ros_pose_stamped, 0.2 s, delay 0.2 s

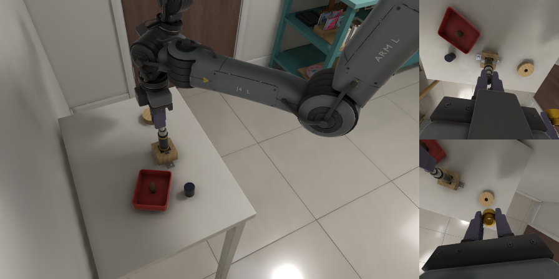R 400 -147 188, 28 7 -96, 77 -61 18, 29. L 401 24 154, 1 0 -100, 32 -95 0, 13. Base. Camera 365 566 726, -12 -63 -77, -99 12 6
right_pose: {position: {x: 0.4001, y: -0.1472, z: 0.1882}, orientation: {x: 0.887, y: 0.438, z: 0.144, w: 0.029}}
right_gripper: {position: 0.0291}
left_pose: {position: {x: 0.4012, y: 0.0242, z: 0.1542}, orientation: {x: -0.987, y: -0.162, z: -0.004, w: 0.000}}
left_gripper: {position: 0.0129}
base: {forward: 0.0000, left: 0.0000, turn_left: 0.000}

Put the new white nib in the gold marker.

right_gripper: {position: 0.0001}
left_pose: {position: {x: 0.4011, y: 0.0242, z: 0.1445}, orientation: {x: -0.987, y: -0.160, z: -0.003, w: 0.000}}
left_gripper: {position: 0.0100}
base: {forward: -0.0001, left: 0.0001, turn_left: 0.000}
